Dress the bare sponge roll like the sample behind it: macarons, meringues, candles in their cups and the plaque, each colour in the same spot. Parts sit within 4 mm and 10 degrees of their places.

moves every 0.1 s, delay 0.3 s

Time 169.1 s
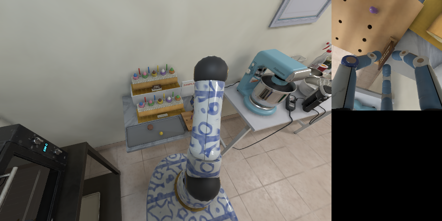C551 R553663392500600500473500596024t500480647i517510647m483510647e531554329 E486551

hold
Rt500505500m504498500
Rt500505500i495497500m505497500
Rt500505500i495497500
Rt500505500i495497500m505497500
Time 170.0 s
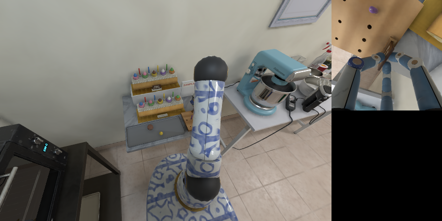C551 R553663392500600500473500596009t500488647i510506648m489507647e531554329 E486551

Rt500506498i492496496m506496496
Rt500507497i491495496m507496495
hold
Ri495496497
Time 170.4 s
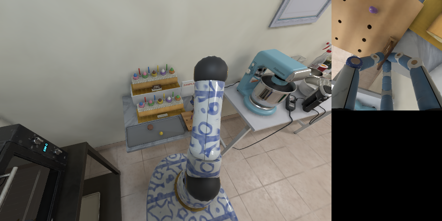C551 R553663392500600500473500596005t500486647i509505646m493505647e531554329 E486551

hold
Rm506495496
hold
R500495500
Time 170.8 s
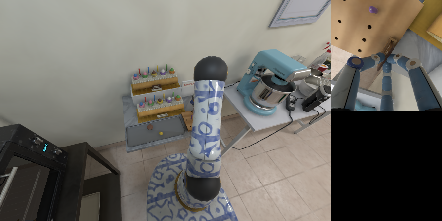C551 R553663392500600500473500596003t500487646i506505646m493505646e531554329 E486551

R500485500
R492479498
R478479496
R464484493501500499500
